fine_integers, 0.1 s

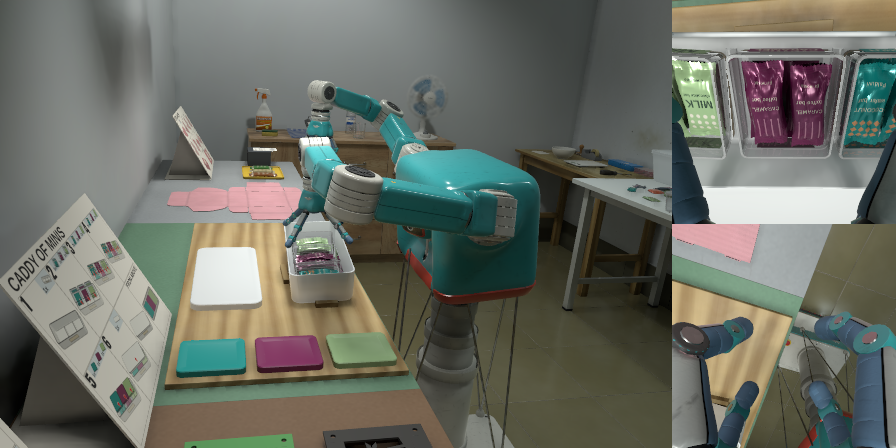R 331 -442 993, 1 0 -100, -90 43 0, 64, tips 0 -39 123, 38 0 123, 0 38 123, -39 0 123. L 394 36 891, -6 -4 -100, -68 73 1, 126, tips 0 102 103, 99 0 105, 0 -101 104, -99 0 105. Base. Camera 569 1295 1323, -17 -94 -30, -99 16 5
33148,-44208,99257,-16799,26475,-13,6358,0,-3850,12276,3833,0,12337,0,3847,12305,-3879,0,12287,39417,3642,89061,11227,-28541,243,12610,0,10163,10293,9948,0,10536,0,-10068,10408,-9949,0,10534,0,0,0

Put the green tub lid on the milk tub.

33141,-44201,99259,-16799,26474,-16,6417,0,-3858,12274,3881,0,12329,0,3911,12294,-3889,0,12281,39422,3647,89055,11229,-28540,242,12610,0,10464,9893,10515,0,9857,0,-10531,9948,-10481,0,9802,-19,0,-1
